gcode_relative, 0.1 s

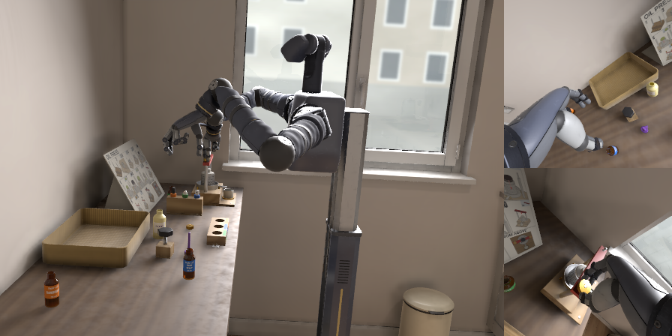R 439 -378 216, 1 1 -100, 15 -99 -1, 20, tips 14 29 124, 24 65 126, 7 63 125, -10 43 56, -22 42 51. L 468 291 374, 0 0 -100, -100 0 0, 73, tips 15 -3 125, 24 -91 126, 7 -91 125, -10 -40 66, -22 -39 59. Base. Camera 298 1838 682, -3 -98 -22, -100 1 6

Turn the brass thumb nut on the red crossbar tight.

T1 G91 G1 X-0.2 Y0.5 Z0.5 A-0.4 B0.2 C-9.8 S5.1
T2 G91 G1 X0.0 Y0.0 Z0.0 A0.0 B0.0 C0.0 S73.5
